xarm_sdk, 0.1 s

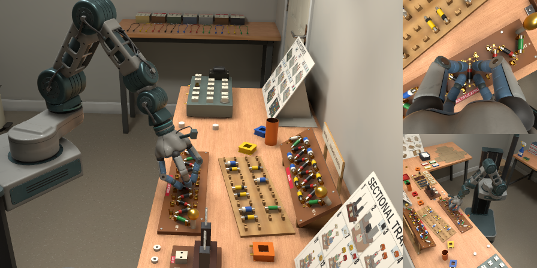R 318 -372 55, 6 -45 -89, -78 53 -32, 24, tips 0 -19 155, 21 0 156, 0 25 157, -25 0 157. Base. Camera -587 -1161 794, 70 57 -44, 64 -77 1
arm.set_servo_cartesian([318.0, -371.9, 54.9, -160.0, -18.6, -131.0])
arm.set_gripper_position(129)
arm.move_thumb(0.0, -18.6, 154.6)
arm.move_index(20.5, 0.0, 155.7)
arm.move_middle(0.0, 24.7, 156.6)
arm.move_ring(-25.5, 0.0, 157.0)
base.move(0.0, 0.0, 0.0)

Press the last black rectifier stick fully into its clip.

arm.set_servo_cartesian([318.9, -371.8, 56.2, -160.1, -18.6, -131.0])
arm.set_gripper_position(165)
arm.move_thumb(0.0, -23.6, 156.8)
arm.move_index(23.7, 0.0, 156.4)
arm.move_middle(0.0, 26.1, 157.6)
arm.move_ring(-26.4, 0.0, 157.0)
